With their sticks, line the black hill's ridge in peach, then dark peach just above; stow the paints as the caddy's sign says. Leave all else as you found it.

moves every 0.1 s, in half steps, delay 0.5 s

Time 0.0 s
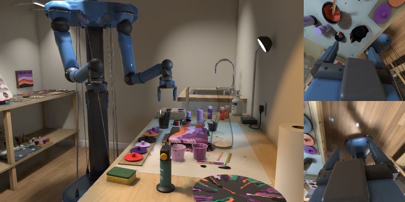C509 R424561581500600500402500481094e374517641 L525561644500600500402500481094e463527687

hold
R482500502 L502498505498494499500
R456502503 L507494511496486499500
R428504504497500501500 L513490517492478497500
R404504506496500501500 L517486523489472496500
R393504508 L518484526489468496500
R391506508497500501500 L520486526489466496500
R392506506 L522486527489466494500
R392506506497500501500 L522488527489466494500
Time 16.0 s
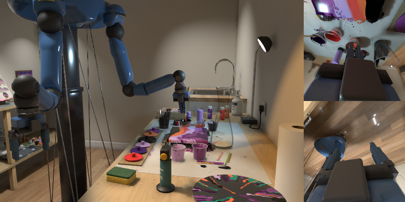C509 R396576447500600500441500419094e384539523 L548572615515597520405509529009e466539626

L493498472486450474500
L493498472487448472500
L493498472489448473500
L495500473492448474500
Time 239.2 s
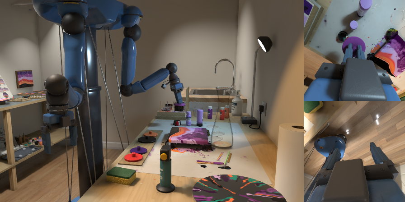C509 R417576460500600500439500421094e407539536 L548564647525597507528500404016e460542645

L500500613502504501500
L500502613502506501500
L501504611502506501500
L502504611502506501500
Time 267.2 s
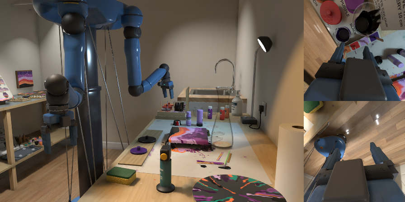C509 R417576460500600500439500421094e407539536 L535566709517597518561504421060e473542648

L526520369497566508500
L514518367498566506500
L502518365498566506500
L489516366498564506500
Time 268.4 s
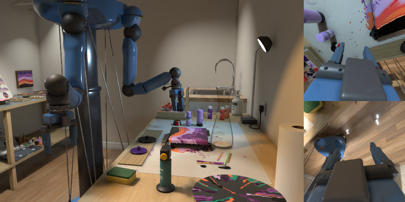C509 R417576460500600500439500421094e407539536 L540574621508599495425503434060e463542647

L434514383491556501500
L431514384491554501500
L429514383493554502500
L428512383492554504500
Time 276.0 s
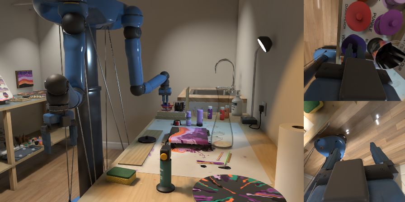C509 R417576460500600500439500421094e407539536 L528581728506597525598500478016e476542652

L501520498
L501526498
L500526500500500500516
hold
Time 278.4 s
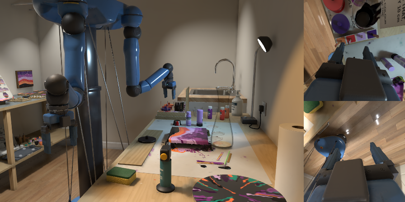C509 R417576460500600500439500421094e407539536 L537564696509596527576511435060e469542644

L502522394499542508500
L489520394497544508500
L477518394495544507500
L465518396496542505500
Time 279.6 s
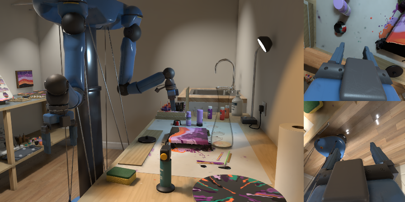C509 R417576460500600500439500421094e407539536 L532574630515598514489516402060e453540652

L434516411489540500500
L434518411489540500500
L435520409487542500500
L435522409487542500500
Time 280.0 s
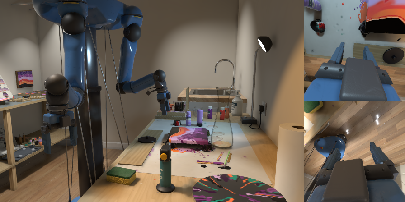C509 R417576460500600500439500421094e407539536 L521576613518598505463512408060e451539659

L437528409489540502500
L443534416490536503500
L458538434493528502500
L476536455494518500500
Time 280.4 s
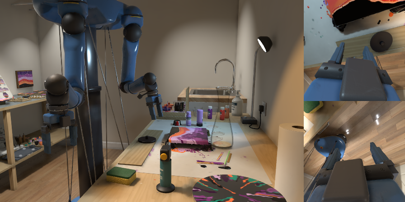C509 R417576460500600500439500421094e407539536 L507580593519598493437507422060e457539666

L488524479496508501500
L496508494
hold
hold
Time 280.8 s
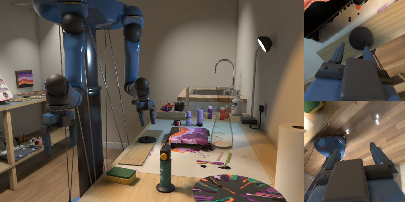C509 R417576460500600500439500421094e407539536 L494586575515597481418502443060e465540664

L501512496500500500478
L505526493
L505534491
L505536491
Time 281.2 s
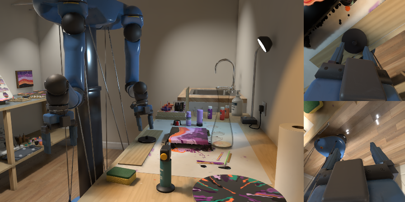C509 R417576460500600500439500421094e407539536 L492590571514597478415500447060e467541661

L505534493500500500477
L504528495
L501516496
hold
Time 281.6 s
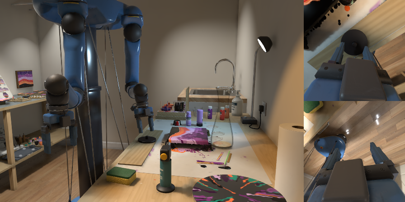C509 R417576460500600500439500421094e407539536 L493594570514597478415500447054e467541661

hold
L500500500500500500476
hold
hold
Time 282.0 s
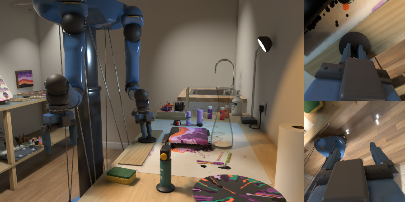C509 R417576460500600500439500421094e407539536 L493601568514597478415500447024e467541659

hold
hold
hold
L501478503
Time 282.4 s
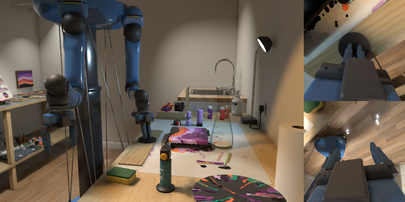C509 R417576460500600500439500421094e407539536 L493601568514597478415500447016e467541659

L504456506
L522446523500492500500
L542444543500484500500
L556448558500480500500
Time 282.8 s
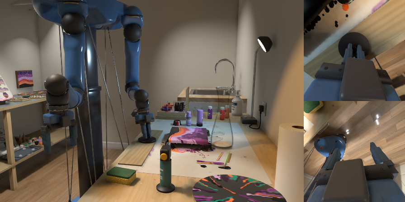C509 R417576460500600500439500421094e407539536 L493601568514597478415500447016e467541659

L565454568500476500500
L571460574501474498500
L571462574501474498500
L570464576503474499500
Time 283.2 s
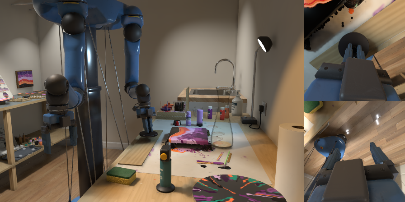C509 R417576460500600500439500421094e407539536 L497592572515597479417500444016e466541660

L572464577503474499500
L572466579501472498500
L570466578501472498500
L569466580503472499500
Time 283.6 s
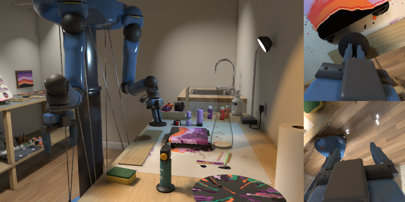C509 R417576460500600500439500421094e407539536 L511582587518597481428499430016e459539664

L568468584502472501500
L564470587500472500500
L559472589501472498500
L553474594503470499500
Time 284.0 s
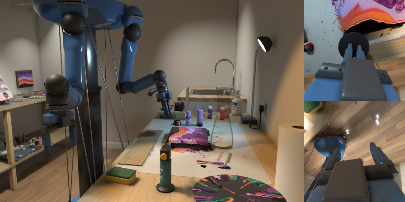C509 R417576460500600500439500421094e407539536 L526574603521597485444499417016e452539659

L548476598503470499500
L539480603502470501500
L530484606502470501500
L518488609503470499500
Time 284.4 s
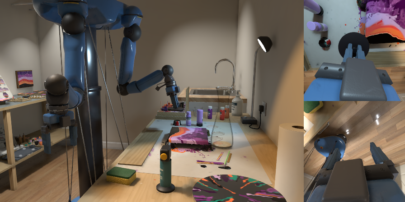C509 R417576460500600500439500421094e407539536 L540567622524597489462499408016e454541650

L507492611503470499500
L496496611502470501500
L488500610502470501500
L484502609502472501500
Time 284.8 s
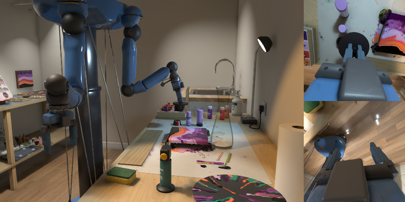C509 R417576460500600500439500421094e407539536 L549562643525597495483499401016e462542644

L483502611502472501500
L489502613502470501500
L496502611500468500500
L509500610500468500500
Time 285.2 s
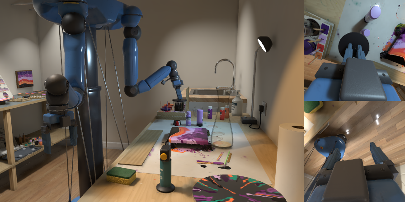C509 R417576460500600500439500421094e407539536 L549561667526597501505500400016e467542643

L523500608502466501500
L535504604502466501500
L538510595502468501500
L531520567503478499500
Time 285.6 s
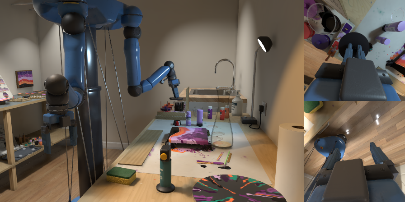C509 R417576460500600500439500421094e407539536 L546561691525597507527500404016e473542646

L522528540503486499500
L511520517
hold
L500498500
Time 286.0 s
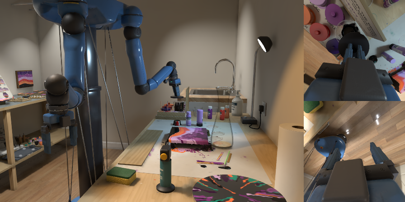C509 R417576460500600500439500421094e407539536 L551562714522597512549500413016e484541656

hold
hold
hold
L500512500
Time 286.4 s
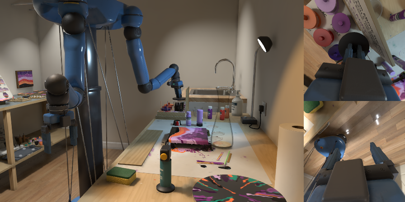C509 R417576460500600500439500421094e407539536 L555566721521597515557500418016e488539661

L499522502
L499526502
L500524500500500500516
L500516500
